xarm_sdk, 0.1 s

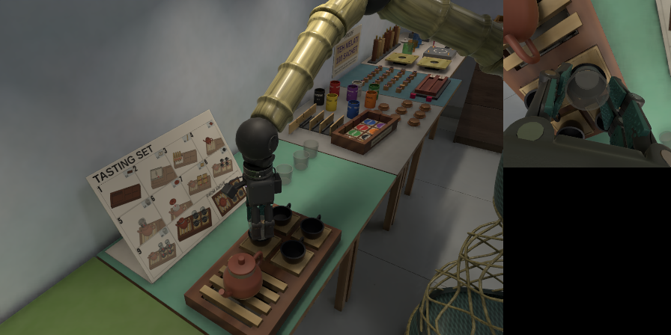R 778 158 858, 0 -1 -100, 31 -95 1, 52. Camera 679 811 1460, 14 -82 -56, -99 -14 -4
arm.set_servo_cartesian([778.1, 157.9, 857.7, 179.6, -0.1, 18.0])
arm.set_gripper_position(393)

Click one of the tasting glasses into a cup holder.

arm.set_servo_cartesian([778.3, 157.8, 855.5, 179.7, -0.1, 18.0])
arm.set_gripper_position(326)
